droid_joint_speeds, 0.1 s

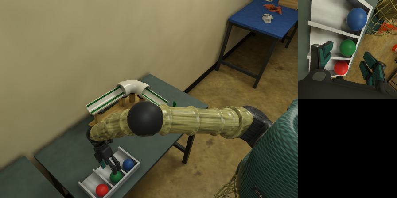R joints 115 7 -40 98 -124 61 -96, 606 -532 110, -14 36 -92, -32 86 39, 86. Torso joints 746. Base. Camera 817 120 1262, -39 -61 -69, -86 51 5

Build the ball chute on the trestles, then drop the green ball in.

[-0.03, -0.01, 0.04, 0.02, 0.04, -0.05, -0.01, 0.23, 0.000, 0.000, 0.000, 0.00]
